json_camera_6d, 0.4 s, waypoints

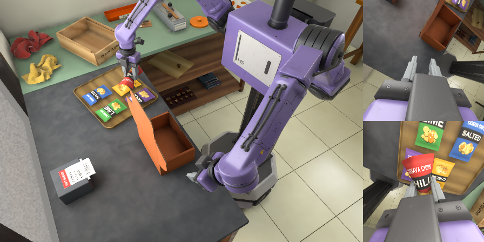R -231 -210 1196, -3 67 74, -93 -29 22, 37. L 44 147 759, -39 17 90, 61 -69 40, 34. Base. Camera 934, 0 -62 -78
{"right": {"position": [-0.231, -0.210, 1.196], "rotation": [-0.367, 0.680, -0.634, -0.930, -0.293, 0.223], "gripper": 0.037}, "left": {"position": [0.044, 0.147, 0.759], "rotation": [-0.692, -0.703, -0.163, 0.607, -0.689, 0.395], "gripper": 0.034}, "base": [0.000, 0.000, 0.000]}

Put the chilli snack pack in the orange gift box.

{"right": {"position": [-0.168, -0.135, 1.127], "rotation": [-0.090, 0.733, -0.674, -0.996, -0.075, 0.051], "gripper": 0.037}, "left": {"position": [-0.022, 0.149, 0.801], "rotation": [-0.420, -0.895, -0.152, 0.830, -0.446, 0.335], "gripper": 0.034}, "base": [0.000, 0.000, 0.000]}
